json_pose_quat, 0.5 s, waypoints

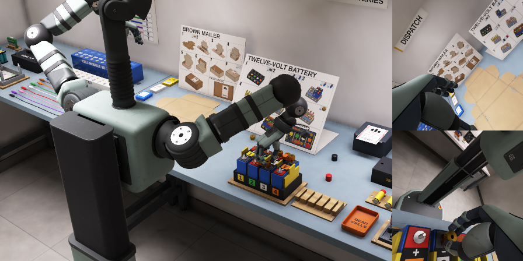R 419 -246 127, 0 0 -100, -80 60 0, 15, tips 13 26 104, 20 52 105, 5 54 105, -8 36 47. L 434 359 401, 0 0 -100, -100 0 0, 81, tips 13 10 103, 18 -89 104, 3 -89 105, -11 -90 102. Base. Camera -821 -1018 1087, 66 57 -50, 63 -78 -6
{"right": {"position": [0.419, -0.246, 0.127], "rotation": [0.000, 0.445, -0.895, -0.001], "gripper": 0.015, "thumb": [0.013, 0.026, 0.104], "index": [0.020, 0.052, 0.105], "middle": [0.005, 0.054, 0.105], "ring": [-0.008, 0.036, 0.047]}, "left": {"position": [0.434, 0.359, 0.401], "rotation": [0.001, 0.707, -0.707, 0.000], "gripper": 0.081, "thumb": [0.013, 0.010, 0.103], "index": [0.018, -0.089, 0.104], "middle": [0.003, -0.089, 0.105], "ring": [-0.011, -0.090, 0.102]}, "base": [0.000, 0.000, 0.000]}

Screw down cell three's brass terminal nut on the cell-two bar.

{"right": {"position": [0.420, -0.246, 0.128], "rotation": [0.000, 0.684, -0.729, 0.000], "gripper": 0.022, "thumb": [0.013, 0.022, 0.104], "index": [0.020, 0.056, 0.105], "middle": [0.005, 0.059, 0.105], "ring": [-0.008, 0.035, 0.048]}, "left": {"position": [0.434, 0.358, 0.401]}}
